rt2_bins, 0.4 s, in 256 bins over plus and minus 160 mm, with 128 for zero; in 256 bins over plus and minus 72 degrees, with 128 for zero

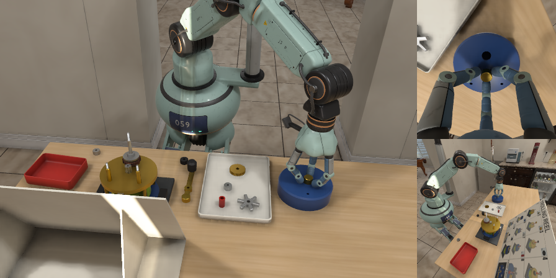R 442 419 54, 1 0 -100, -37 93 -1, 24, tips 0 -21 146, 17 9 146, -16 9 146. Base. Camera 1197 334 661, -80 -18 -57, -22 98 0

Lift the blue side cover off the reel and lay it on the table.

0 128 128 134 128 128 128 207 128 129 128 129 129 128 128 128 128 128 128 128
